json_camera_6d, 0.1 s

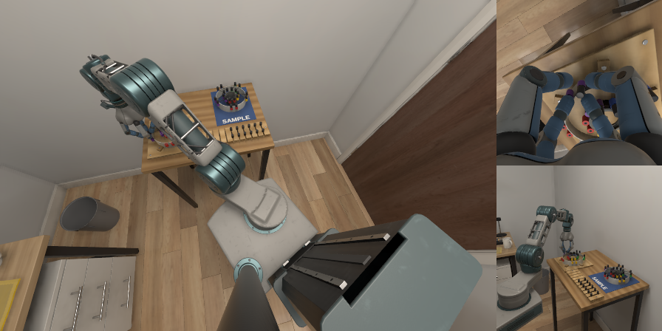R -455 -150 743, 2 50 87, 84 -49 25, 23, tips 0 -25 157, 25 0 157, 0 17 154, -24 0 157. Base. Camera 651, 0 -46 -89
{"arm": {"position": [-0.455, -0.150, 0.743], "rotation": [-0.548, -0.720, 0.426, 0.836, -0.486, 0.254], "gripper": 0.023, "thumb": [0.000, -0.025, 0.157], "index": [0.025, 0.000, 0.157], "middle": [0.000, 0.017, 0.154], "ring": [-0.024, 0.000, 0.157]}, "base": [0.000, 0.000, 0.000]}

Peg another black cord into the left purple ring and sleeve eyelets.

{"arm": {"position": [-0.455, -0.150, 0.742], "rotation": [-0.547, -0.720, 0.427, 0.837, -0.486, 0.254], "gripper": 0.031, "thumb": [0.000, -0.026, 0.158], "index": [0.025, 0.000, 0.157], "middle": [0.000, 0.025, 0.157], "ring": [-0.025, 0.000, 0.158]}, "base": [0.000, 0.000, 0.000]}
